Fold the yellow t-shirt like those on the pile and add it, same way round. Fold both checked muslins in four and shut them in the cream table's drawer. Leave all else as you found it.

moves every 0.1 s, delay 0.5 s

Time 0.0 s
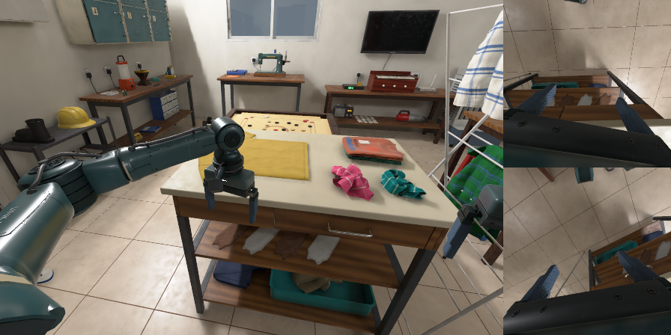C530 R595579309500600500410500544110e622536240 L486598364501600501410500544110e420554328 E526530

hold
E491501
E467504
E434507
E401510
E379513
E370514
E378513
E401511
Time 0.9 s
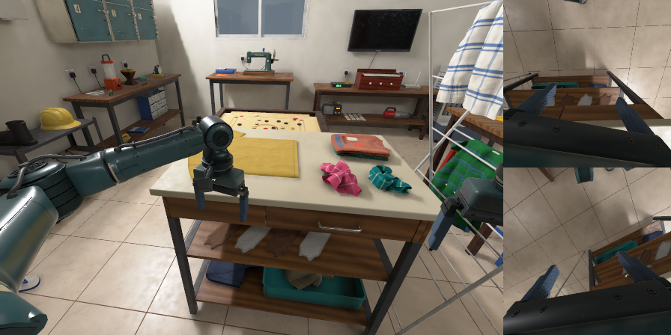C530 R584579320500600500406500533110e619535255 L469598362501600501405500532110e409554318 E519530

E435507
hold
hold
hold
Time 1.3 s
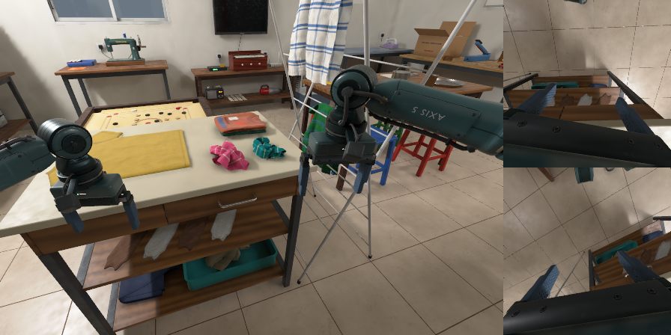C534 R524578352500600500402500480110e587534314 L404597328500600501402500479110e375553259 E488534

hold
hold
hold
R516502497 L494495486
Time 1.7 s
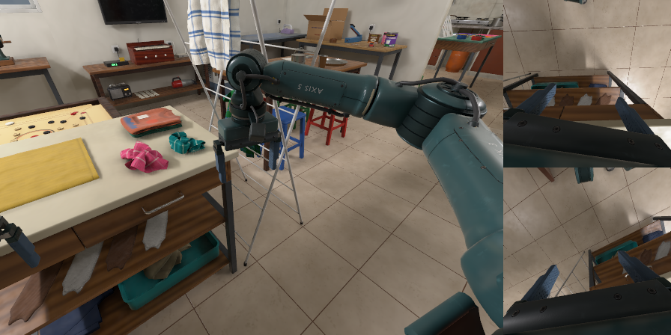C535 R496577354500600500409500459110e566534331 L384596305500600501409500458110e371552231 E475535

R533503494 L488490473
R539503493 L486488468
R539504493 L486489469
R539504494 L485489469
R538503494 L486488468
R538503493 L486488468
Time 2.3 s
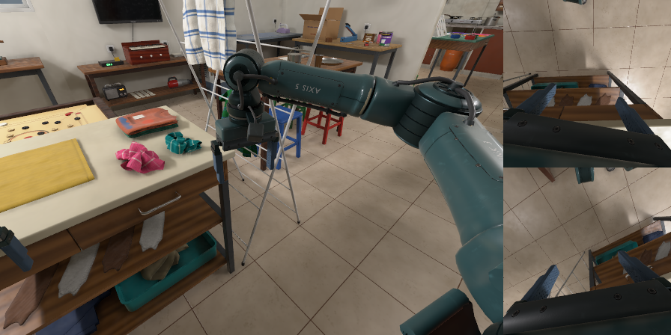C535 R500578353500600500409500459110e573534330 L382595300500600501409500457110e369551224 E475535

R538504493 L486489469
R538504493 L486489470
R538504494 L486489469
R538503494 L486489469
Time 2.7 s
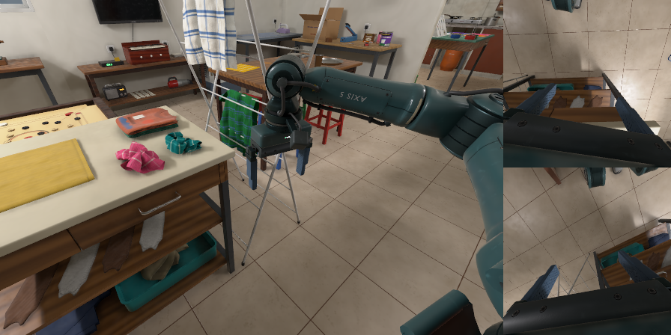C535 R517579351500600500409500458110e588537323 L375590286500600501409500458110e367548210 E475535

R535503494 L487490471
R522502496 L492494482
L497498494
hold
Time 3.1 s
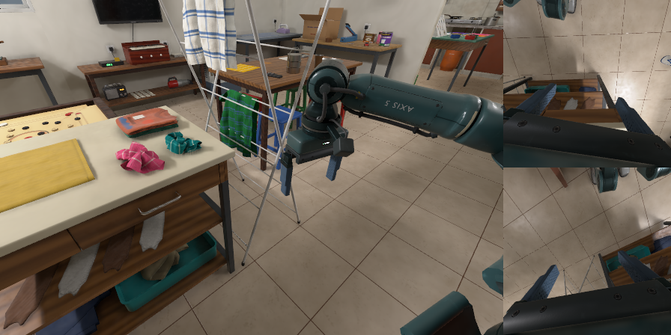C535 R535581347500600500409500458110e602539312 L369585272500600501409500458110e368545196 E475535

hold
hold
R500497500e500495500 L500497501e500496500
R500492500e500490500 L500492500e500490500
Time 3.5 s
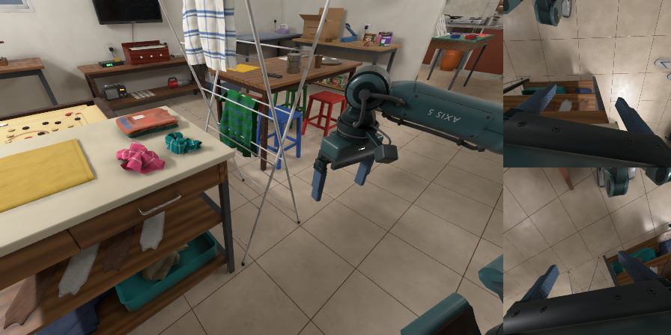C535 R547582345500600500409500458110e608540305 L365581262500600501409500458110e369543189 E475535

R500486500e500485500 L500486500e500485500
R500481500e500480500 L500481500e500481500
R500476500e500476500 L500477500e500477500
R500473500e500476500 L501473500e500476501
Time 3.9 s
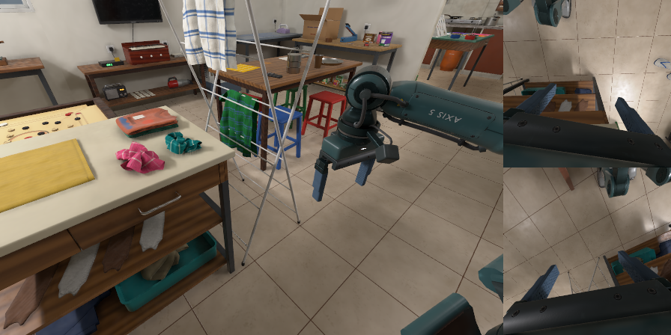C535 R546582345500600500409500458110e608539305 L365581262500600501409500458110e369543189 E475535

R500473500e499477501 L500472500e500477501
R500476500e500478500 L500476500e500478500
R500478500e500478500 L500478500e500478500
R500478500e500478500 L500478500e500478500
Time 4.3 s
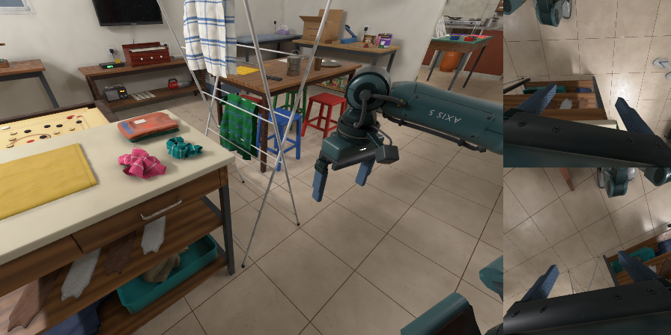C535 R546582345500600500409500458110e608538305 L365581262500600501409500458110e369542189 E475535

R500479500e500478500 L500479500e500478500
R500478500e500478500 L500478500e500478500
R500479500e500478500 L500479500e500478500
R500479500e500478500 L500479500e500478500
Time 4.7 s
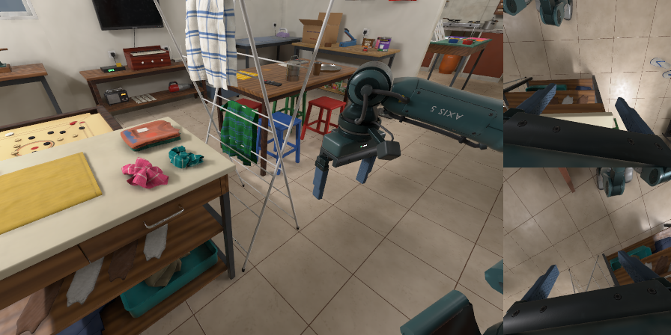C535 R546581345500600500409500458110e608538305 L365580262500600501409500458110e369542189 E475535

R500479500e500478500 L500479500e500478500
R500479500e500478500 L500479500e500478500
R500478500e500478500 L500478500e500478500
R500479500e500479500 L500479500e500478499
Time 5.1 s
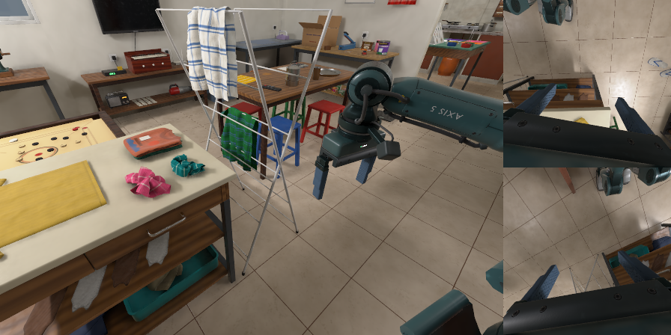C535 R546581345500600500409500458110e608538305 L365579262500600501409500458110e369542189 E475535

R500483500e500480499 L500483500e500479499
R500489500e501484499 L500489500e500484499
R500495500 L500495500
hold
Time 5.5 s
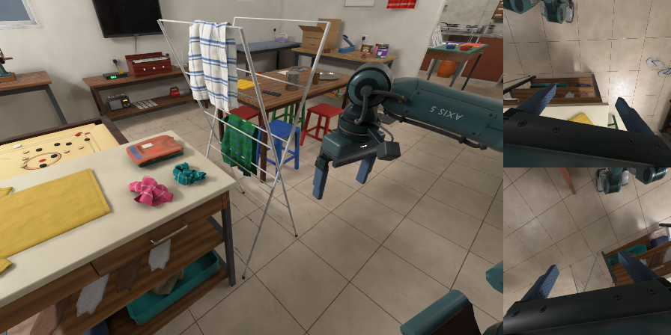C535 R546581345500600500409500458110e608538305 L365580262500600501409500458110e369542189 E475535

hold
hold
hold
hold
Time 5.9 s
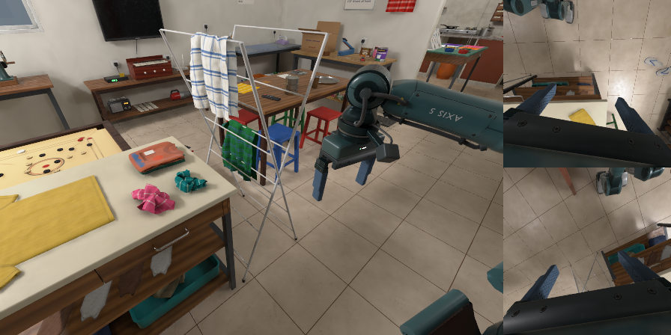C535 R546582345500600500409500458110e608539305 L365581262500600501409500458110e369543189 E475535

B503502502
B510507505
B518513509
B526518514
B532523518
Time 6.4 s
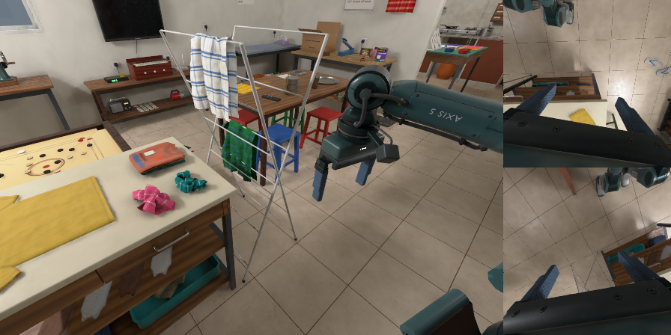C535 R546582345500600500409500458110e608539305 L365581262500600501409500458110e369543189 E475535

B538528520
B542531523
B546534525
B548535526
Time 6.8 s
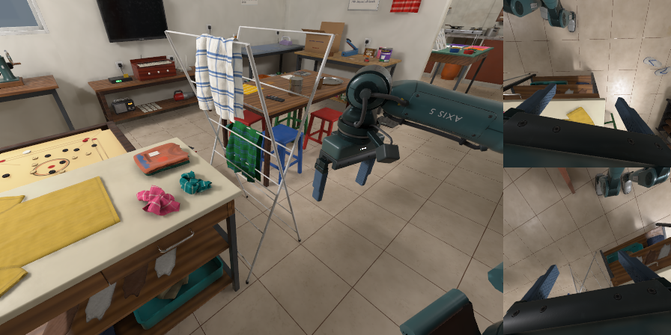C535 R546582345500600500409500458110e606539307 L365581262500600501409500458110e367543189 E475535

B549536527
B549536527
B547535526
B544532524
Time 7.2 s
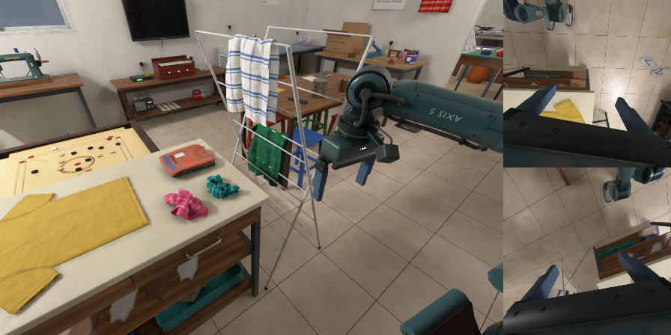C535 R546582345500600500409500458110e604539308 L365581262500600501409500458110e366543189 E475535

B540529522
B535525519
B529521515
B522516512
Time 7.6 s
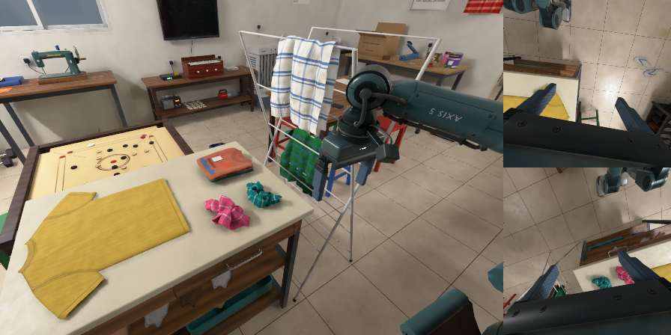C535 R546582345500600500409500458110e605539308 L365581262500600501409500458110e367543189 E475535

B514510508
hold
hold
hold
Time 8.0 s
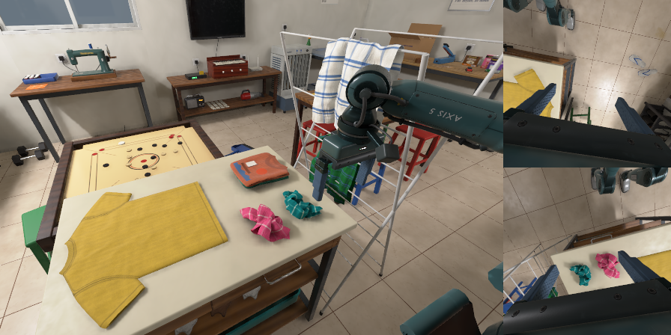C535 R547582345500600500409500458110e607539306 L365581262500600501409500458110e368543189 E475535

hold
hold
hold
hold
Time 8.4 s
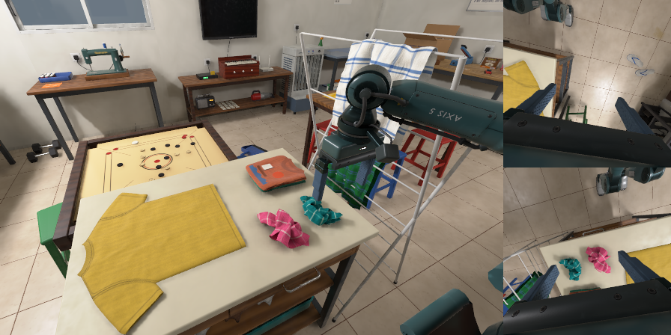C535 R547582345500600500409500458110e609539305 L365581262500600501409500458110e369543189 E475535

E501501
E515511
E541533
E570556
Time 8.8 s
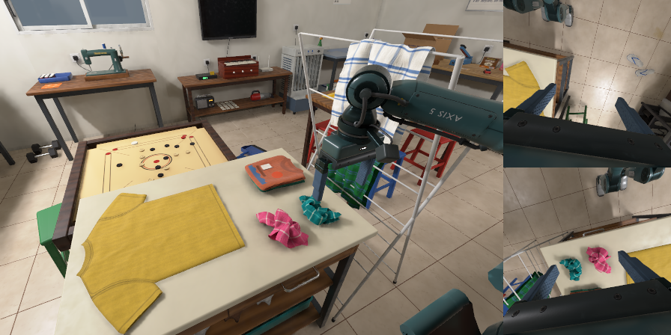C535 R546582345500600500409500458110e608539305 L365581262500600501409500458110e369543189 E475535

E586569
E581564
E555544
hold
hold
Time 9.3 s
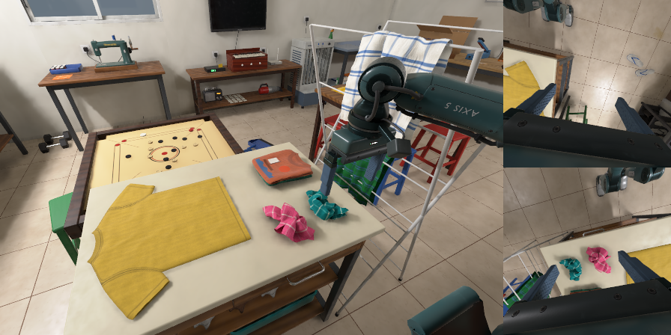C540 R558580341500600500405500468110e616537295 L369579276500600501406500467110e366541202 E481540

hold
hold
hold
hold
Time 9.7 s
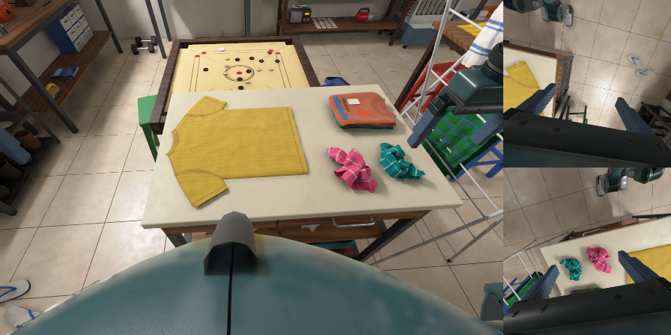C554 R590575320500600500400500499110e630532258 L390574317500600501400500498110e364536248 E499554

R496504503500504500460 L507504501500504500460
R491509507500508500460 L515509503500508500460
R486513512500512500460 L522514505500512500460
R483516514500515500460 L527516506500515500460
R482517514500516500460 L529517506500516500460
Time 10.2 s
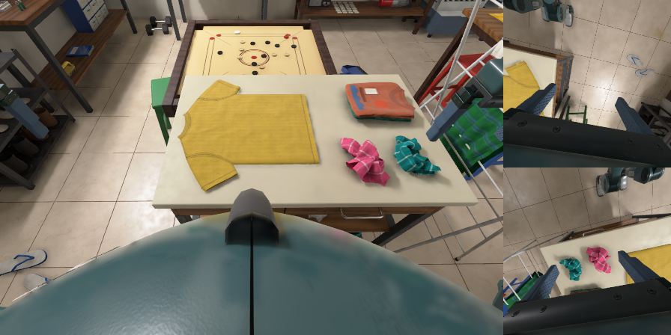C555 R592575318500600500400500501110e631532256 L392574320500600501400500500110e365535251 E500555

R482517515500516500460 L529518506500516500466
R482517515500516500468 L530518506500516500500
R482517515501516500500 L529518506500516500500
R482517514501516501500 L529517506500517499500
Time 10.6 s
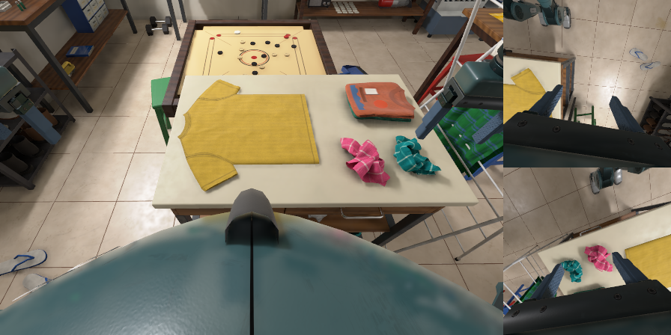C555 R586580323500600500402500518081e629532262 L401579321500600501402500517078e366537256 E500555

R482517514500516501500 L530517505500517499500
R482517514500516500500 L530518505500516500500
R482517515500516500500 L529518506500516500500
R482517515500516500500 L529517506500516500500e513508521
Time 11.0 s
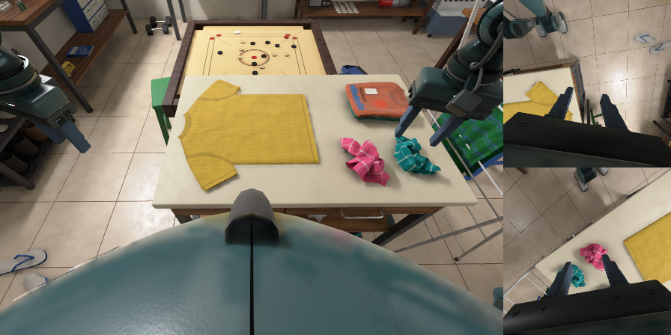C555 R578588329500600500409501542045e625534271 L414587324500600501409500541044e369541265 E500555

R482517514500516500500 L529517506500516500500e514507521
R482517514501516500500e486504518 L529517507500516500500e516509521
R482517515501516500500 L529518506500516500500e517510520
R482517515500516500500 L529518506500516500500
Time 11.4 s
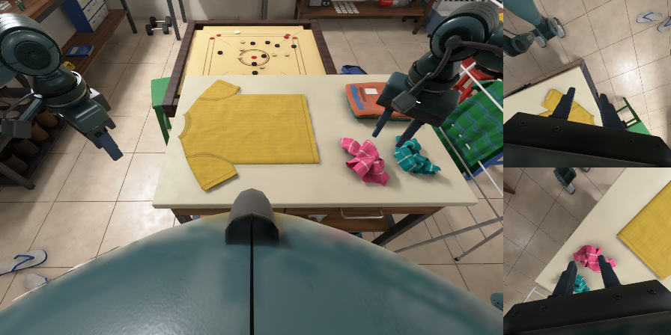C555 R570595336500600500422500563040e620537280 L427595327500600500422500563044e374546274 E500555

R482517514500516500500 L529517506500516499500
R482517514500516500500 L530518506500516499500
R482516514500516500500 L529517506500516500500
R482517514501516500500 L529517505500516500500
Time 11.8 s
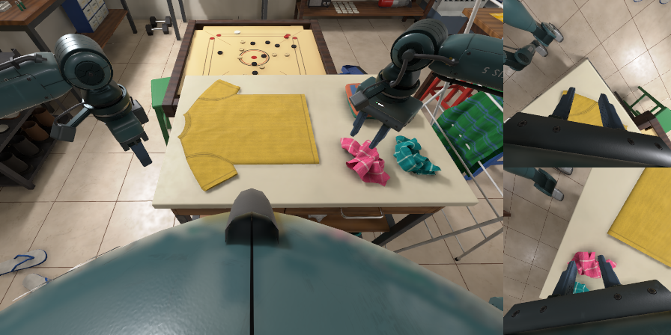C555 R562603342500600500441500581040e613539289 L441603330500600500441500580044e381550284 E500555

R483518515501516500500 L529519505500516500500
R486523512500515500500 L524524504500515500500
R488529510500514501500 L520529503501514500500
R491535508500512501500 L515534502501512499500
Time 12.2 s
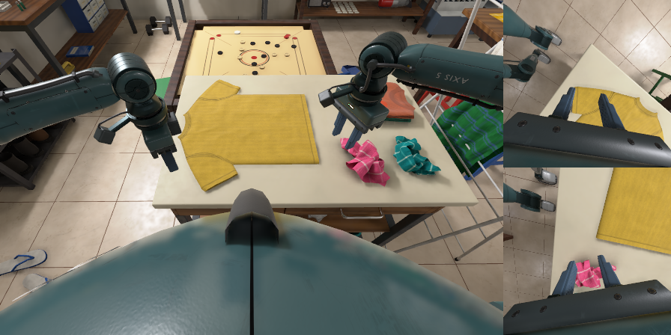C555 R554611349500600499463501593040e605543296 L454611332500600500462500593044e390555292 E500555

R493538506501510500500 L512538500500511499500
R495532504501508500500 L508532500500508500500
R497521503501506500500 L506521500500506500500e508506502
R499510502 L503510500
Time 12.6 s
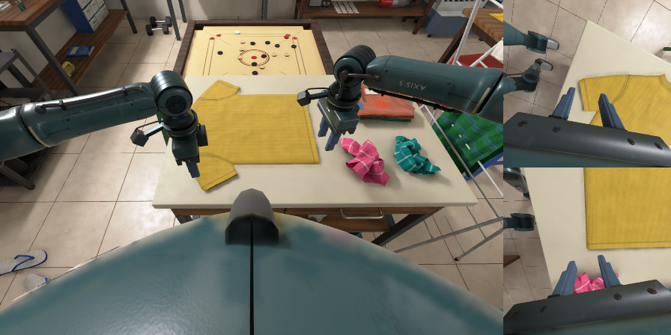C555 R547622354500600499485501599040e597549301 L465622334500600500485500599044e400560297 E500555

R500503500500501500500
hold
hold
R500502500 L499503499
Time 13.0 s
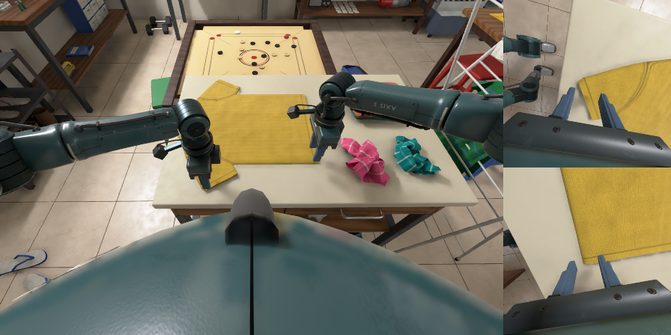C555 R545635356500600500498500600040e591556302 L469635334500600499499501600044e405566298 E500555

R500506500 L499506499
R500510500 L498509500
R500511500 L499511500
R500511500 L499512499
R500511499 L498511499
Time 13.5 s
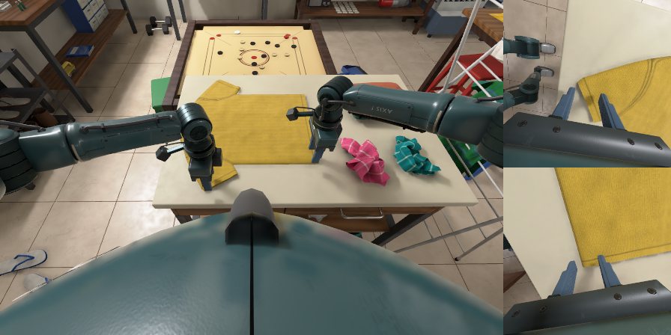C555 R545636356500600500499500600040e591557303 L469636335500600500499500600044e405566298 E500555

R500509499 L498509500
R500507500 L498510499
hold
R500506500 L498510499
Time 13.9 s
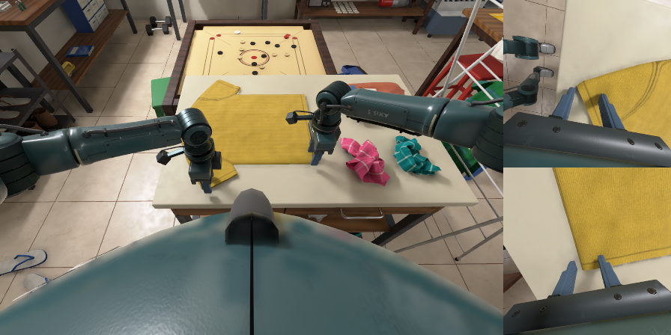C555 R545640356500600500499500600040e590559302 L468640334500600500499500600044e406568297 E500555

hold
hold
hold
R500506500503500500500 L498509499502500500500
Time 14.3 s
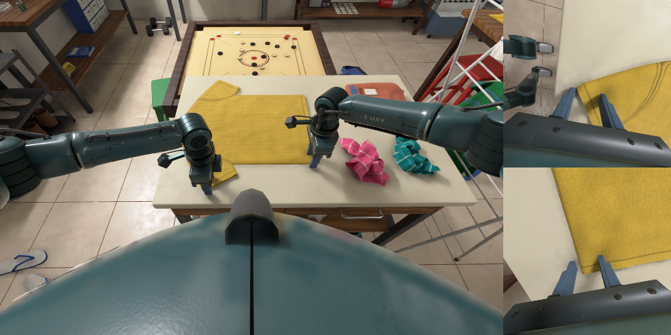C555 R545643357500600501499499600039e589560303 L468642335501600501499499600044e405569298 E500555

R500506500507500500500 L498508499507500500500
R500505499509500500500 L498507499508500501500
R500506499509500500500 L498507499508500501500
R500507499505500501500 L498508499505500500500
L498509500502500500500
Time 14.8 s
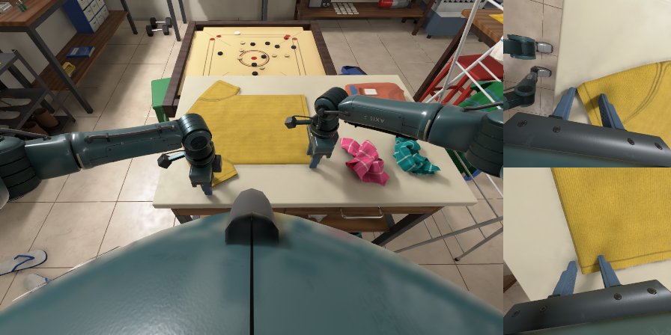C555 R545643357500600502499498600039e590560303 L468642335501600503499497600043e405569297 E500555

R500508500
hold
R500508500501500500497 L498509500500500501497
hold
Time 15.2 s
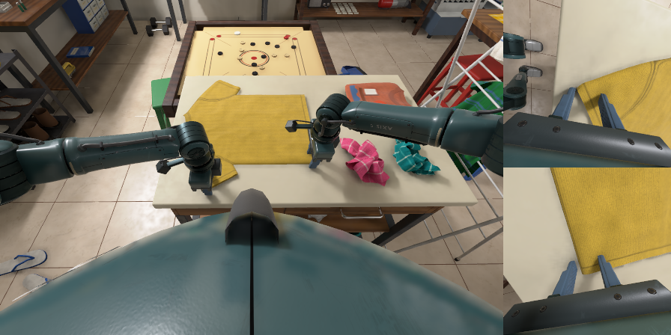C555 R545642357500599515499485599039e594559301 L468641335500599515499485599043e402569296 E500555

R500508501501500500497 L498509501501500500497
hold
R500508502501500501497 L498509502501500500497
hold
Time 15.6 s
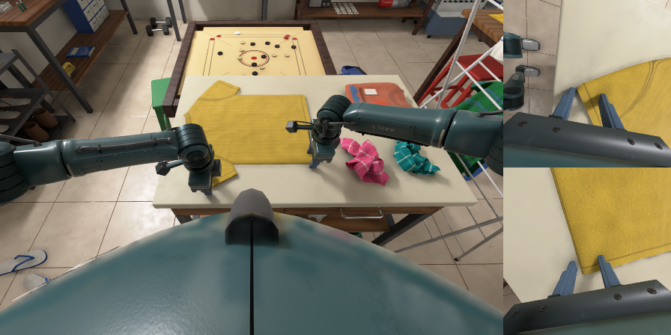C555 R545642357500599515499485599039e594559300 L468641335501599515499485599044e402569296 E500555

R500507503501500500497 L498508503502500501497
hold
R500507504502500500497 L498508504502500500497
hold
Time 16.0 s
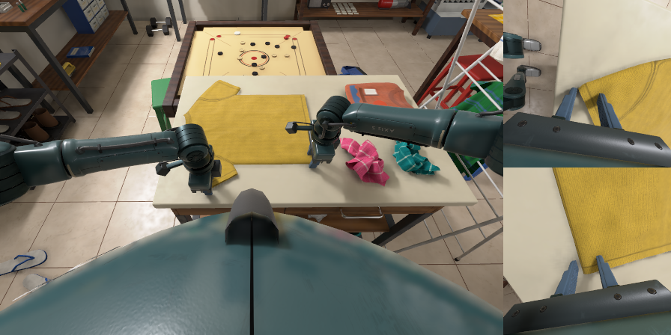C555 R545642356500599515499485599032e594559301 L468641334501599514499486599036e402569296 E500555

R500507505502500501497 L498508505502500500497
hold
R500507506502500500497 L498508506502500501497
hold
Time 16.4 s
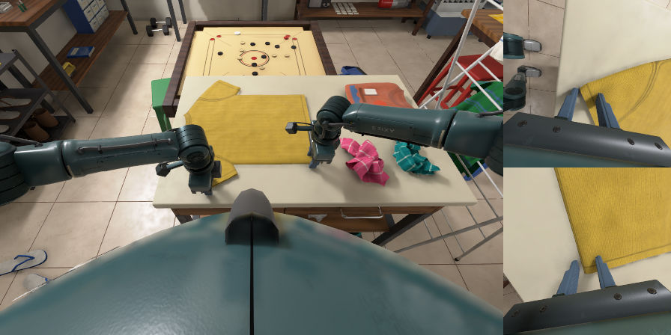C555 R545642356500599514499486599028e594559301 L468641334500599514499486599032e402569296 E500555

L498508507502500500497
hold
hold
hold
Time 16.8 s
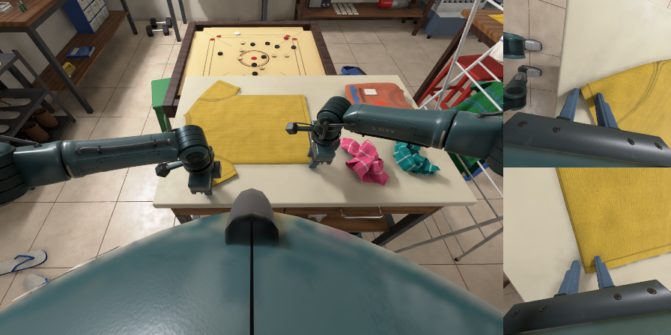C555 R545642356500599514499486599026e594559301 L468641334501599514499486599029e402569296 E500555

hold
hold
hold
hold
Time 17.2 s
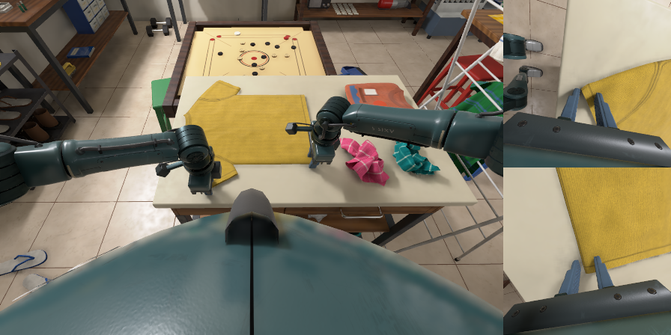C555 R545642356500599514499486599026e594559301 L468641334501599513500487599028e402569296 E500555

hold
hold
hold
hold
hold
hold
hold
hold
hold
hold
hold
hold
hold
hold
hold
hold
hold
hold
hold
hold
hold
hold
R500507506502500501500
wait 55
R500502506 L498503507
R501497505 L498498506
R501492503502500500497 L498493504503499500497
R500489500 L499490499
R499493499 L500493499501500500497
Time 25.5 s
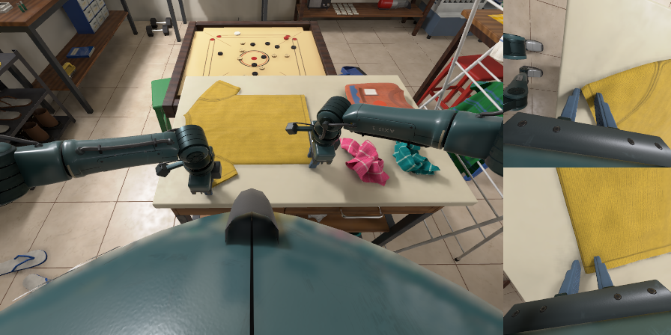C555 R545642356500599513499487599026e594559301 L468641333501599513500487599028e402569296 E500555

hold
L501500500500500500497
hold
R500500499500500500497 L500501500500500500497
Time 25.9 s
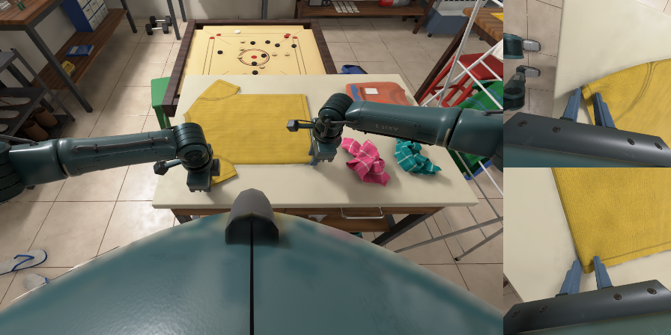C555 R545639356500599515499485599024e596558300 L468638334500599516499484599024e401568295 E500555

hold
R501501500500500500497 L500501500500500500497
hold
R500500500500500500497 L500500500500500500497
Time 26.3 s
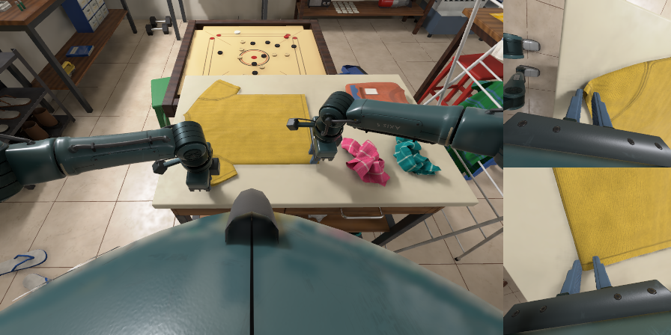C555 R545639356500599516499484599021e596557299 L468638334500599516499484599018e401567295 E500555

hold
R499500500500500500497 L500500500500500500497
hold
R500500500500500500532 L500500500500500500540
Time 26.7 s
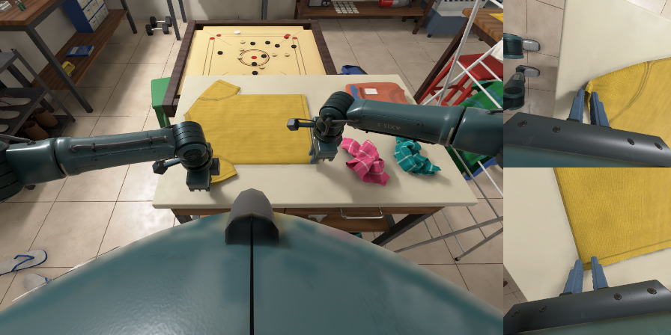C555 R545639356500599516499484599016e596557299 L468638334500599516499484599012e401568295 E500555

R500500500499500500500 L500501500499500500540
R500501501497500500500 L500501501497500500538
R500501502495500500500 L500501502495500500500
R500501502494500500500 L500501502494500500500
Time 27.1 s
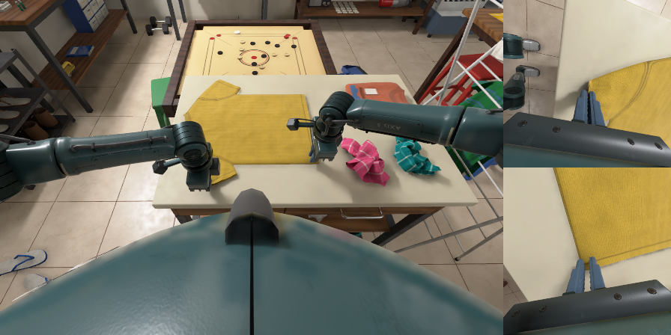C555 R545639356500599516499484599010e596557299 L468638334500599516499484599003e401567295 E500555

R500501502493500500500 L500501501493500500500
R500502502493500500500 L499501501493500500500
R500503501495500500500 L500502501495500500500
R500505500496500500500 L500504501497500500500
